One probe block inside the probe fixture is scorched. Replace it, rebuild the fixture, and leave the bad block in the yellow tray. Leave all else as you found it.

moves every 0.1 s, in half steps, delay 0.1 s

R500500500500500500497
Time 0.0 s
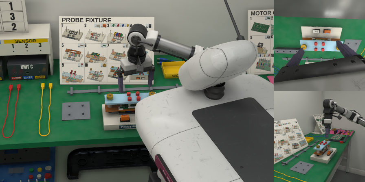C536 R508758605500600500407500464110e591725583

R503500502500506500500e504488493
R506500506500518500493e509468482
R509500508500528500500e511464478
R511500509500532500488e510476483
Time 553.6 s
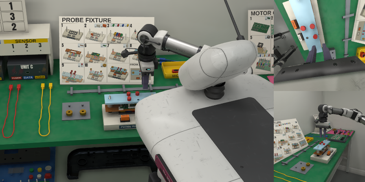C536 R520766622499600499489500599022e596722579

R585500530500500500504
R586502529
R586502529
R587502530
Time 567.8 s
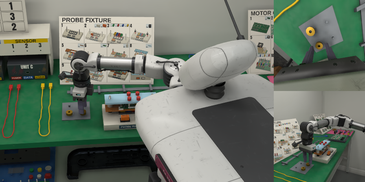C536 R455792613500600499515501599038e544732595

hold
R498506499
R498512499
R499516497
R499518497
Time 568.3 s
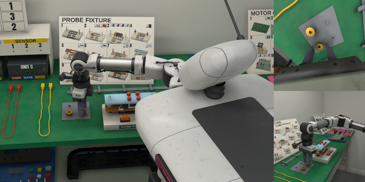C536 R455794613500600499515501599038e544733595

R500518500
R500514500
hold
R500502500
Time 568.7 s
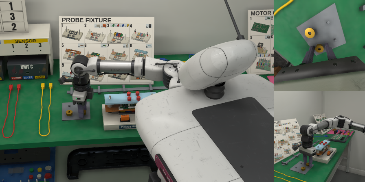C536 R455797613500600499515501599038e544734595

hold
hold
R500500500500500500494
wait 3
R500500500500500500494
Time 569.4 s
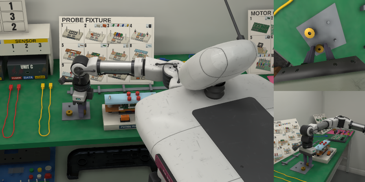C536 R455797613500600499515501599032e544734595

hold
R500500500500500500494
hold
hold
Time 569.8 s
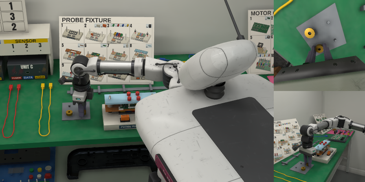C536 R455797613500600499515501599024e544734595

hold
R500494500500500500494
R500488500
R500482500500498500500
R500478500
R500470500500498500500
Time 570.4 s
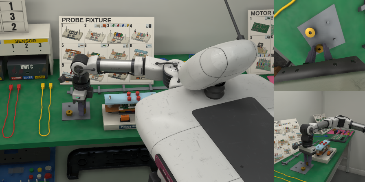C536 R455795613499600499514501599024e544733595

R498462499500496500500
R500448500
R500436500500496500500
R509424501501494498500
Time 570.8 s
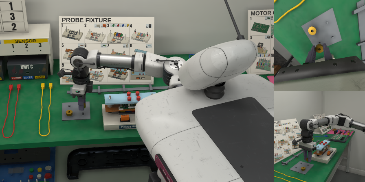C536 R455787613499600499512501599024e543729594

R518418501500494500500
R538426502500494500500
R559442503500494500500
R572460504500492500500
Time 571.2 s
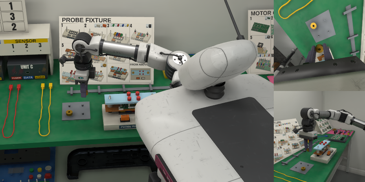C536 R459770613500600499508501600024e547722592

R581476502498492499500
R585490503498494499500
R588498502500494500500
R591500501500494500500
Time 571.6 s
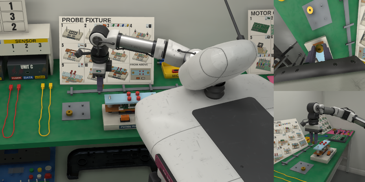C536 R476764614499600500503501600024e562719590

R592500500498494499500
R591500501498494499500
R590500503499492497500
R588500505501492498500
